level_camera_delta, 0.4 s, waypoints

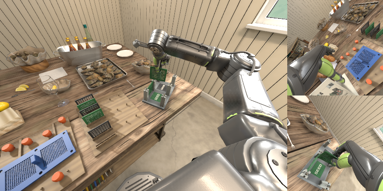R 85 321 532, 3 100 5, 38 -6 92, 0, tips 15 39 124, 24 52 125, 6 53 124, -10 42 56, -22 42 51. L -514 221 47, 0 100 1, 42 1 -91, 96, tips 15 12 123, 21 -106 124, 4 -106 125, -13 -107 122, -28 -104 102. Base. Camera 545, 0 71 71, 100 0 0

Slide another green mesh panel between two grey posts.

R537524530501513500500t502518493i497490495m500493496r500499501l501499501 L499500500499500501500 B500500500
